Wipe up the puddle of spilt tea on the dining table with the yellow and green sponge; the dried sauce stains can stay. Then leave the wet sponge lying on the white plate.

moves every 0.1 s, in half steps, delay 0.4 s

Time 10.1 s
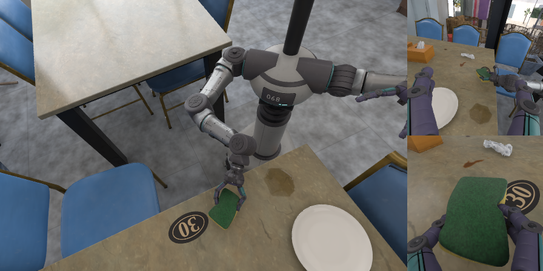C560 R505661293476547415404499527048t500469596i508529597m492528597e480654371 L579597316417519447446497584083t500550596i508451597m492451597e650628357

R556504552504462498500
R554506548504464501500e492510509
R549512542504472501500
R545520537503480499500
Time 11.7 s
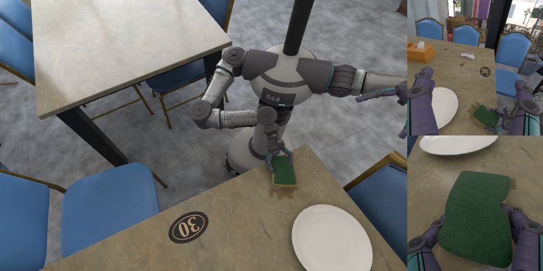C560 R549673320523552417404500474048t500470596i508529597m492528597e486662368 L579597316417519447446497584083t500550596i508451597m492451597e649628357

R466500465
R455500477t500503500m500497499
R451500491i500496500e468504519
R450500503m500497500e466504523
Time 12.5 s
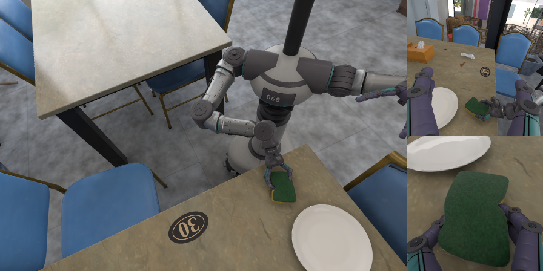C560 R541673308523552417404500474048t500469596i508529597m492527597e483661370 L579597316417519447446497584083t500550596i508451597m492451597e649628357

R515500542t500506500i500494499m500495499
R531500533t500507500i500493499m500494499
R544500520t500508500i500492499m500493499
R550500505
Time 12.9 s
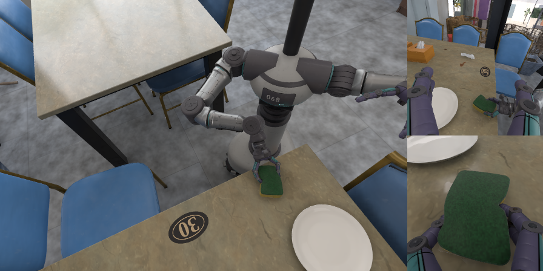C560 R535673316523552417404500474050t500468596i508530597m492528597e476661375 L579597316417519447446497584083t500550596i508451597m492451597e649628357

R547496488t500505500i500494500m500494500
R538488475m500495500e542496473
R527460470t500504500e536480476
R519436465t500504500i500495500m500496500e529462478
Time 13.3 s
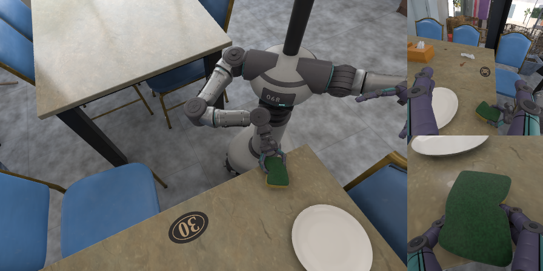C560 R544673321522552417403500474047t500470596i508529597m492528597e482662371 L579597316417519447446497584083t500550596i508451597m492451597e649628357

R522442445496494499500e529466481
R530460424491486496500t500504500e537478481
R535478408489484495500e547488481
R538490405488482497500e556498482
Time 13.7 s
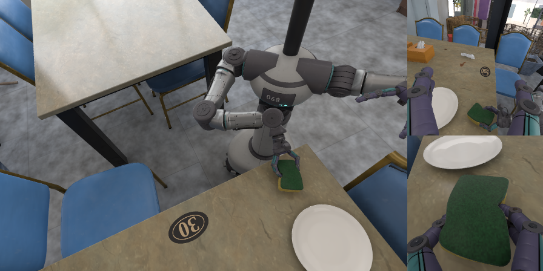C560 R551665314522552417403500474048t500470596i508529597m492528597e490657365 L579597316417519447446497584083t500550596i508451597m492451597e649628357

R532496420488486497500m500495499e554494484
R523498441491490496500t500505500m500494499e543494490
R510498468i500494499e526496493
R501500491i500494500
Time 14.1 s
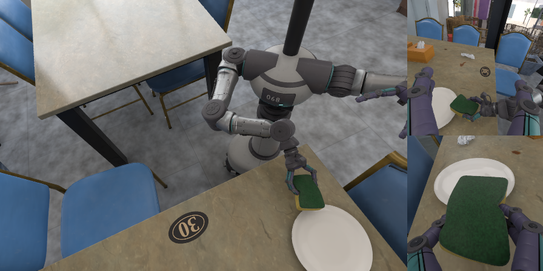C560 R559659295534545417407500462049t500469596i508529597m492529597e500654361 L579597316417519447446497584083t500550596i508451597m492451597e649628357

Rm500495500
Ri500495500
R499500497t500504500
R505504482
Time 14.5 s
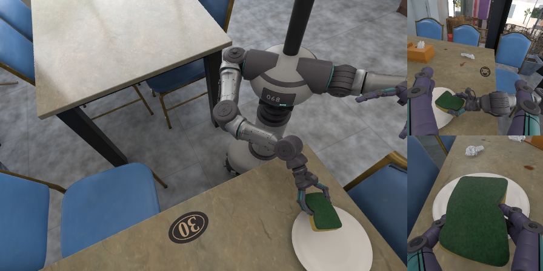C560 R562659287538541417409500458048t500469596i508529597m492528597e506653360 L579597316417519447446497584083t500550596i508451597m492451597e649629357

R513510466
R516520455
R516528455t500505500
R511530466
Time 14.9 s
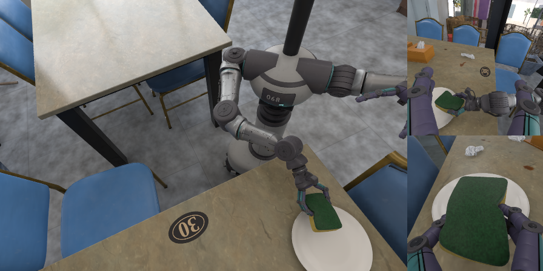C560 R562659285538541417409500458049t500469596i508529597m492528597e508653360 L579597316417519447446497584083t500550596i508451597m492451597e649628357

R505532482
R501532491
R499530497
R500518500
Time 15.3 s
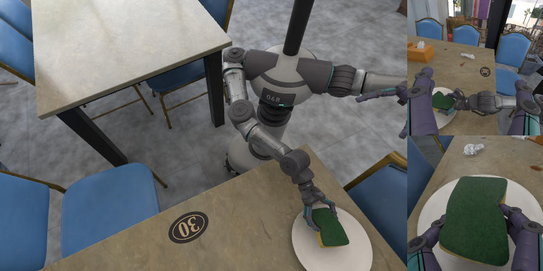C560 R566665276538541417409500458049t500469596i508529597m492528597e521652359 L580597316417519447446497584083t500550596i508451597m492451597e649628357

hold
Rt500506500
Ri500494499
hold
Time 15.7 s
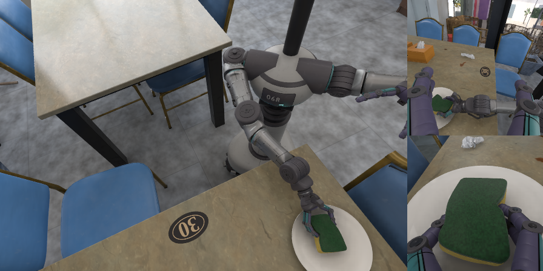C560 R566671275538541417409500458049t500469596i508529597m492528597e523655360 L579597316417519447446497584083t500550596i508451597m492451597e649628357

Rt500499502i500501501m500502501
Rt500486501i500514500m500515500
Rt500481499i500522498m500523498
Rt500482496i500520496m500521496
